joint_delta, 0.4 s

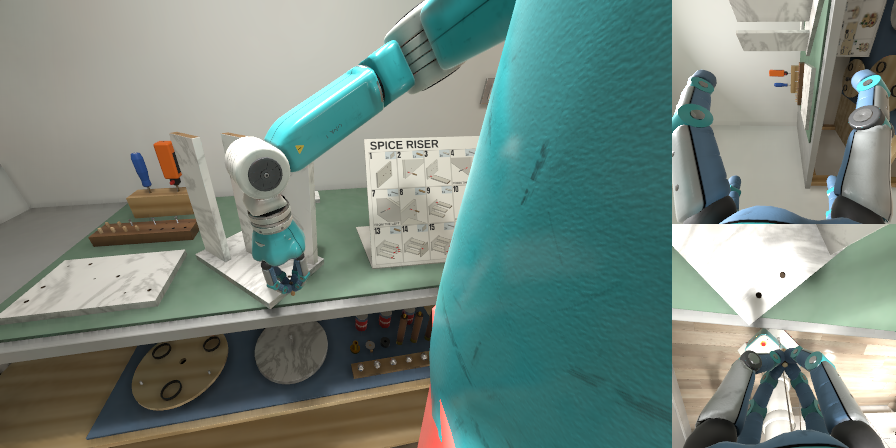R joints 55 63 -85 109 -112 71 60, 361 -321 86, -6 -10 -99, -100 -5 6, 2, tips 0 -7 123, 8 0 124, 0 8 123, -7 0 123. L joints 2 24 -43 90 1 16 63, 417 69 112, 70 -72 2, -49 -50 -71, 126, tips 0 86 115, 86 0 115, 0 -86 115, -86 0 115. Torso joints 620. Base. Head -59 30. Camera 122 -78 399, 44 -74 -50, -86 -51 0

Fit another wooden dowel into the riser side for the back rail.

R432492609435467531187498t501512493i479499486m503481487r516499490 Lt500500500i500500500m500500500r500500500 B500500500
